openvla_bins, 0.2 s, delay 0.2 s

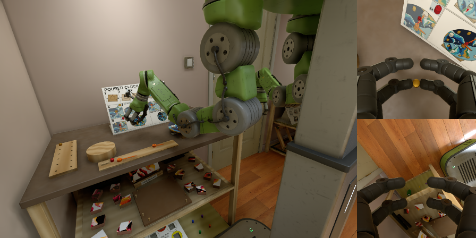R 526 -28 1058, 5 94 34, 1 34 -94, 30, tips 18 -23 131, 18 23 131, -18 23 131, -18 -23 131. L -237 14 848, -40 76 51, 45 -33 83, 8, tips 18 12 131, 18 -12 130, -18 -13 131, -18 12 131. Base. Camera 1211, -5 -94 -34

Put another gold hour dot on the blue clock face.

128 128 128 128 128 128 60 128 128 128 128 128 128 128 128 128 128 128 128 164 123 134 136 136 144 16 128 128 128 128 128 128 128 128 128 128 128 128 128 128 128
